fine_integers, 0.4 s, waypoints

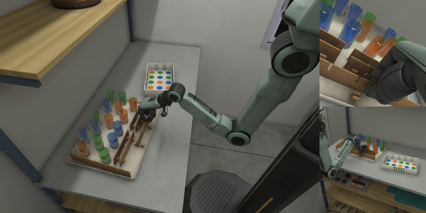R 527 216 52, 8 4 -100, 93 35 9, 0, tips 20 46 148, 22 67 150, 8 52 89, -13 49 79. Base. Camera -2 673 817, 50 -52 -69, -72 -70 1
52715,21604,5177,17646,25508,1235,0,1983,4556,14847,2181,6651,15031,808,5235,8950,-1343,4877,7925,0,0,0

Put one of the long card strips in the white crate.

52749,21568,6066,17646,25508,1236,0,2026,5124,14689,2273,5929,14791,808,5235,8700,-1342,4877,7780,-7,0,2
